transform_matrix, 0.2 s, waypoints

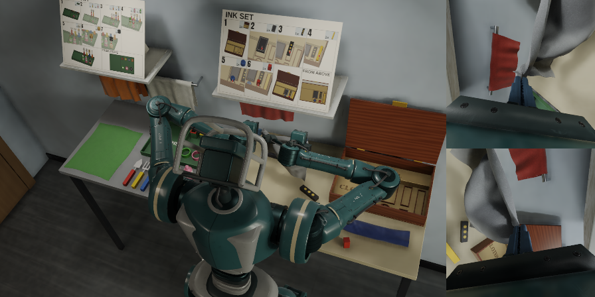R 459 -99 286, 81 0 -58, 58 0 81, 2. L 459 78 285, 81 -1 -59, -59 0 -81, 3. Base. Camera -568 -419 1512, 56 36 -75, 39 -91 -15
right matrix: 0.000 0.584 0.811 0.459 1.000 -0.002 0.002 -0.099 0.003 0.811 -0.584 0.286; gripper: 0.002
left matrix: -0.006 -0.589 0.808 0.459 -1.000 0.001 -0.007 0.078 0.003 -0.808 -0.589 0.285; gripper: 0.003
base: 0.000 0.000 0.000

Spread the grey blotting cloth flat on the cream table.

right matrix: 0.000 0.592 0.806 0.470 1.000 -0.002 0.001 -0.080 0.002 0.806 -0.592 0.280; gripper: 0.000
left matrix: 0.009 -0.595 0.804 0.470 -1.000 -0.018 -0.002 0.096 0.016 -0.803 -0.595 0.275; gripper: 0.005
